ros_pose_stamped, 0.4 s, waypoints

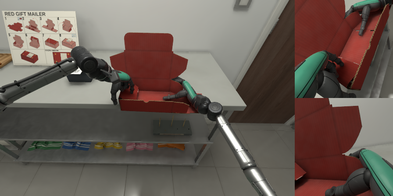R 619 -97 905, 36 83 -43, 87 -13 48, 83, tips 30 1 126, 21 98 127, 4 101 126, -13 101 122, -28 101 104. L 534 97 943, -4 1 -100, -76 64 3, 50, tips 15 -3 124, 16 -92 126, 6 -44 74, -10 -41 66, -22 -39 59. Base. Head 0 38. Camera 127 1 1323, 72 0 -69, 0 -100 0
right_pose: {position: {x: 0.6190, y: -0.0968, z: 0.9053}, orientation: {x: -0.551, y: -0.640, z: -0.510, w: 0.162}}
right_gripper: {position: 0.0831}
right_thumb: {thumb_x: 0.0298, thumb_y: 0.0010, thumb_z: 0.1256}
right_index: {index_x: 0.0206, index_y: 0.0977, index_z: 0.1266}
right_middle: {middle_x: 0.0040, middle_y: 0.1006, middle_z: 0.1258}
right_ring: {ring_x: -0.0128, ring_y: 0.1014, ring_z: 0.1217}
right_little: {little_x: -0.0275, little_y: 0.1009, little_z: 0.1042}
left_pose: {position: {x: 0.5340, y: 0.0972, z: 0.9426}, orientation: {x: 0.421, y: -0.907, z: -0.012, w: 0.014}}
left_gripper: {position: 0.0497}
left_thumb: {thumb_x: 0.0151, thumb_y: -0.0030, thumb_z: 0.1245}
left_index: {index_x: 0.0158, index_y: -0.0918, index_z: 0.1257}
left_middle: {middle_x: 0.0065, middle_y: -0.0436, middle_z: 0.0736}
left_ring: {ring_x: -0.0097, ring_y: -0.0406, ring_z: 0.0660}
left_little: {little_x: -0.0215, little_y: -0.0391, little_z: 0.0591}
base: {forward: 0.0000, left: 0.0000, turn_left: 0.000}
head: {pan: 0.000, tilt: 0.665}

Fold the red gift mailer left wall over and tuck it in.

right_pose: {position: {x: 0.6148, y: -0.0960, z: 0.8854}, orientation: {x: -0.545, y: -0.658, z: -0.498, w: 0.148}}
right_gripper: {position: 0.0960}
right_thumb: {thumb_x: -0.0122, thumb_y: -0.0338, thumb_z: 0.1055}
right_index: {index_x: 0.0209, index_y: 0.1003, index_z: 0.1250}
right_middle: {middle_x: 0.0040, middle_y: 0.1008, middle_z: 0.1257}
right_ring: {ring_x: -0.0127, ring_y: 0.1016, ring_z: 0.1217}
right_little: {little_x: -0.0275, little_y: 0.1009, little_z: 0.1044}
left_pose: {position: {x: 0.5473, y: 0.1058, z: 0.9418}, orientation: {x: 0.311, y: -0.949, z: -0.043, w: 0.013}}
left_gripper: {position: 0.0528}
left_thumb: {thumb_x: 0.0151, thumb_y: -0.0007, thumb_z: 0.1245}
left_index: {index_x: 0.0148, index_y: -0.0938, index_z: 0.1257}
left_middle: {middle_x: 0.0065, middle_y: -0.0436, middle_z: 0.0746}
left_ring: {ring_x: -0.0097, ring_y: -0.0406, ring_z: 0.0665}
left_little: {little_x: -0.0213, little_y: -0.0392, little_z: 0.0593}
base: {forward: -0.0001, left: -0.0001, turn_left: 0.000}
